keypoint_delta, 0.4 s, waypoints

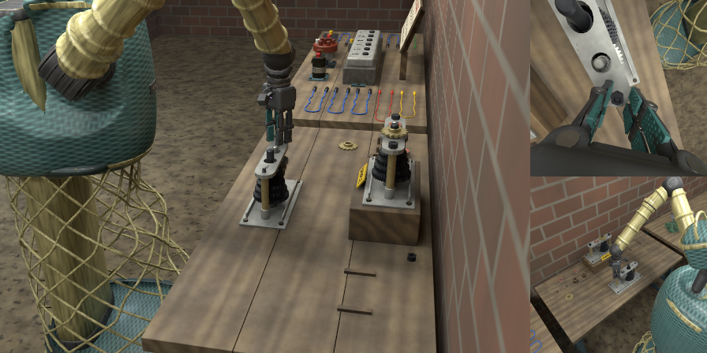R 23 623 1508, -1 100 0, -60 -1 80, 28. Base. Camera 784, -1 44 90, 100 3 0

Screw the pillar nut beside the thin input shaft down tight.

R500500500482500523516501479 B500500500
